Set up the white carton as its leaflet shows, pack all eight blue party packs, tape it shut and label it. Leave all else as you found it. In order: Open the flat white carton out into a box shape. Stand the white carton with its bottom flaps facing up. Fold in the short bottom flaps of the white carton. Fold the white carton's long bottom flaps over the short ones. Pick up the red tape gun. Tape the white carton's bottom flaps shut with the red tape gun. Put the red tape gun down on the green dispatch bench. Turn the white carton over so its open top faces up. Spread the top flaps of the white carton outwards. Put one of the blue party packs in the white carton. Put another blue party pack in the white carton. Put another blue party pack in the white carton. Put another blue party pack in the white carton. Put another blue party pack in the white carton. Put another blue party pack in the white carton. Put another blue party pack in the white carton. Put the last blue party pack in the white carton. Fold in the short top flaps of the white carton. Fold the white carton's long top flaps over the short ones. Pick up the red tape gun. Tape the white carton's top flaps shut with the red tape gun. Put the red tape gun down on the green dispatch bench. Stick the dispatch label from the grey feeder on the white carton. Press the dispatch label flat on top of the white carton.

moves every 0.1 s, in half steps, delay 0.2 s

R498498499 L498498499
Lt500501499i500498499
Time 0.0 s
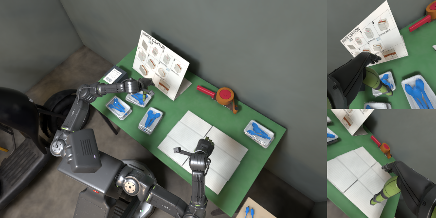C562 R527772330500600499542501591096t515488623i521606624m504606625r487607622l472604602e515778258 L458781426501600500458500409096t515512623i521394624m504394625r487393622l472396602e374757413

Lt500508497i500491496m500495498r500498499
L497498501t499515492i500484491m500490494r500492495l499495497
Lt501520487i500478485m500481487r500485490l499489492
Lt502518486m500481486r500482488l498482484
Lt499510491i500489489r500488491l499486487
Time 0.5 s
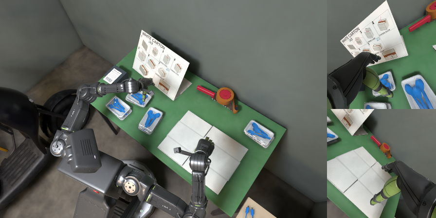C562 R527772330500600499542501591096t515488623i521606624m504606625r487607622l472604602e515778258 L458781426500600500458500409096t515519620i521389622m504389623r487391620l472395602e374757413

Lt499504495m500493494r500492494
Lr500494495l499496495
Ll499497496
Rt500499499i500502499
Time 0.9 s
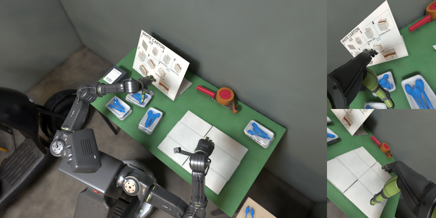C562 R527772330500600499542501591096t515488623i521606624m504606625r487607622l472604602e515778258 L458781427500600500458500409096t515536607i521371608m504371609r487374608l470378587e374757413

Rt500492497i500509496m500505498r500503499
Rt498485492i500518489m500512493r500509495l499505497
Rt500480487i500521485m500520486r500516490l499511492
Rt501483487i500516488m500515488r500517488l498518484
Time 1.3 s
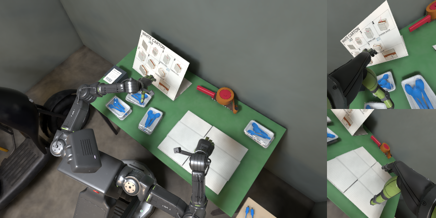C562 R527772330500600499542501591096t515487622i521606624m504607625r487607621l472604602e515778258 L458781427500600500458500409096t515536607i521370607m504370608r487369605l470377585e374757413

Rt498490491i500510491m500510492l499514487
Rt500496495m500507495r500507494
Rm500505496r500506495l499504495
Rl499503496
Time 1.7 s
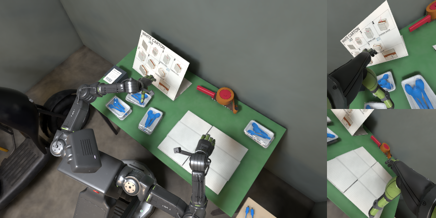C562 R527772330500600499542501591096t515465609i521628610m504626612r487625610l470620589e515778258 L458781427500600500458500409096t515536606i521370607m504370608r487369605l470377585e374757413

R497494501r500503497 L498496499
R497486501e500490500 L498488499e503490499
R497476501e499480497 L497476501e501478498
R496468500e499470497 L497466501e501468498
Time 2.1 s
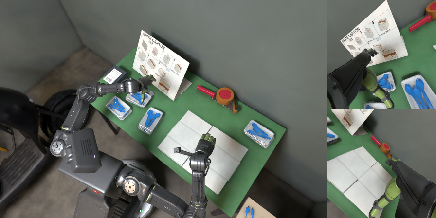C562 R527772330500600499542501591096t515464607i521630607m504631608r487631605l470623586e515778258 L458781427500600500458500409096t515536606i521370607m504370608r487369605l470377585e374757413

R497460498e502466501 L496460500e503464499
R498448499e502456504 L497450498e504454498
R497450501e501456503 L498452499e504456498
R497458501e500460500 L498456499e503458499
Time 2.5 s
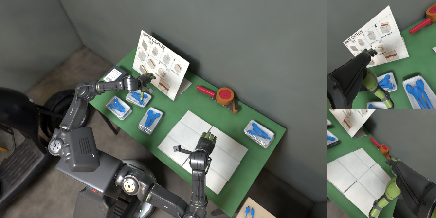C562 R527765330500600499542501591096t515464607i521630607m504631608r487631604l470623586e515772258 L458774427501600500458500409096t515536606i521370607m504370608r487369605l470377585e374751413

R498456499e498458499 L498456499e503458499
R498454499e499458497 L498456499e503456499
R496450500e500456500 L498452499e503454499
R496450500e498456499 L496452500e501454498
